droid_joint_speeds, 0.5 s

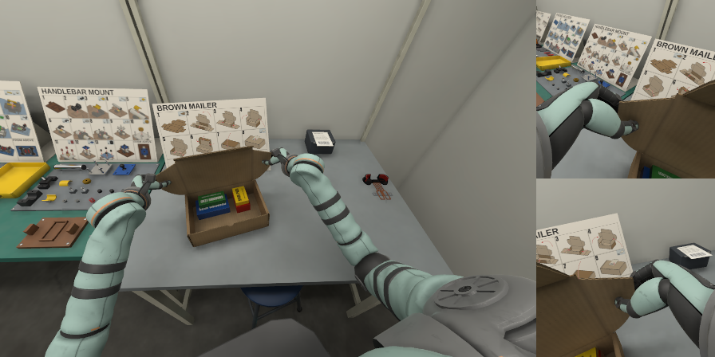R joints 24 23 -4 111 33 -75 104, 586 -223 970, 56 60 -58, 73 -68 0, 2, tips 13 34 102, 18 46 103, 3 52 105. L joints 31 11 -15 105 21 -77 108, 596 87 970, 50 -65 -57, -80 -61 0, 5, tips 13 -31 104, 18 -48 105, 3 -49 106. Torso joints 263. Base. Head -22 40. Camera 126 -32 1392, 64 -29 -71, -37 -93 4

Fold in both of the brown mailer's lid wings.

[-0.05, -0.37, -0.14, 0.17, -0.74, -0.44, 0.59, 1.00, 0.001, 0.009, -0.004, -0.001, -0.011, -0.004, 0.001, -0.008, -0.002, 0.01, -0.17, -0.27, 0.02, -0.59, -0.50, 0.84, 1.00, 0.004, -0.035, -0.013, -0.002, 0.026, -0.010, 0.000, 0.009, -0.005, 0.000, 0.000, 0.000, 0.000, 0.00, 0.00]
